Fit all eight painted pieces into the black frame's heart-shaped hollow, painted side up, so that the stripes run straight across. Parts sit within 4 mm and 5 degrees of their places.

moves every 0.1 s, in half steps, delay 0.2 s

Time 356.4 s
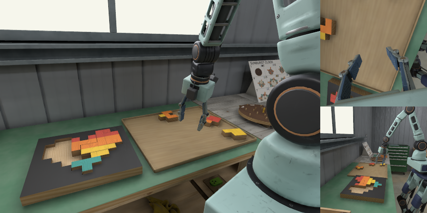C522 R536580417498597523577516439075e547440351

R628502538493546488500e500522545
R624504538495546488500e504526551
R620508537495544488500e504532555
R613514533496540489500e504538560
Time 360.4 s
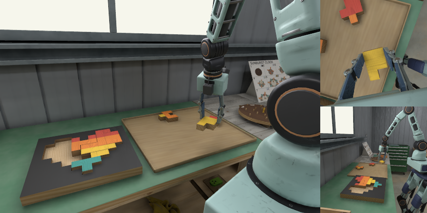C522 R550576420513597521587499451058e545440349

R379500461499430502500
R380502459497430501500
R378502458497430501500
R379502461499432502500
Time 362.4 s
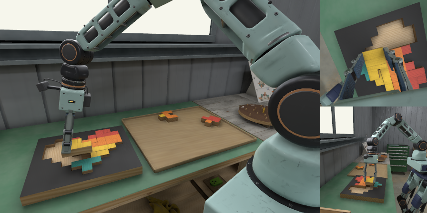C522 R426582377479597491461500592058e515467371

hold
hold
hold
R499502502497500501500
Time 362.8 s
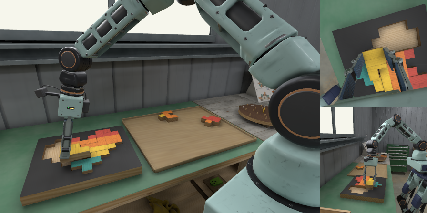C522 R426586377478597491460500592058e514469372

R500504504
R500508504497500501500
R500510500
R500512500
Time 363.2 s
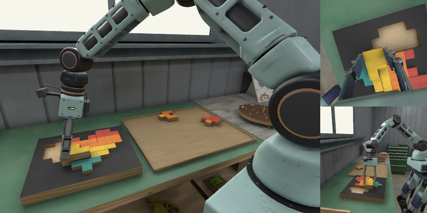C522 R426586377477597489460501592058e514470373

R502512501
R500512500
R500512500
R500514500
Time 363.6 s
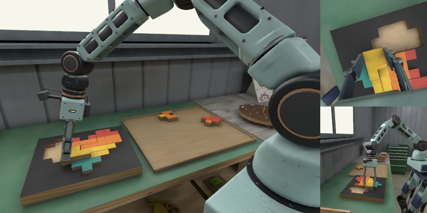C522 R426589377477597489460501592058e513471374

R501514498
R501514498
R500510500
R500506500
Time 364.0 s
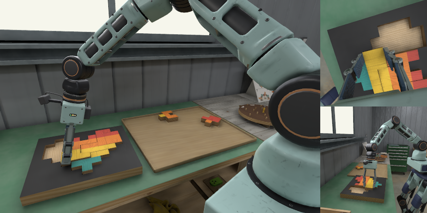C522 R426592377477597489460501592058e512472374

hold
hold
R500502500500500500510
R500502500500500500508
hold
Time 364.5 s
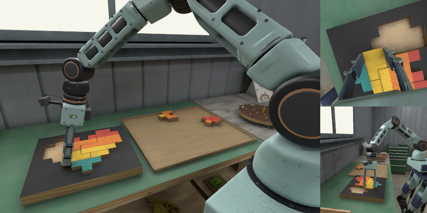C522 R426593377477597489460501592058e512473374

hold
R500492500
R500480500
R500468500
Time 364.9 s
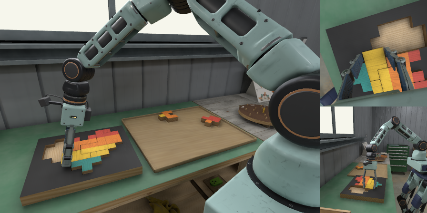C522 R426593377477597489460501592066e512473374

R500458500
R506454510502504501509
R523460527506512501500
R542470550511524501500
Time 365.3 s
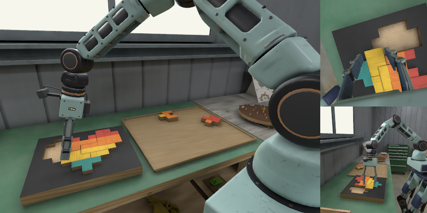C522 R426586377477597489460501592066e514470373

R560476572513534500500
R572482584514540503500
R579488590513542504500
R578494592512544503500
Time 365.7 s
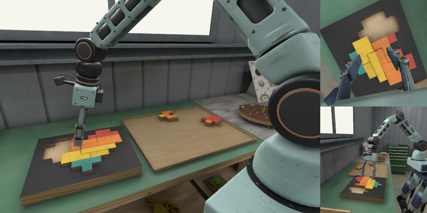C522 R436579390475597502480492598075e520461368

R578498592507544504500
R579500592505542504500
R580500591503542504500
R579498592503542504500
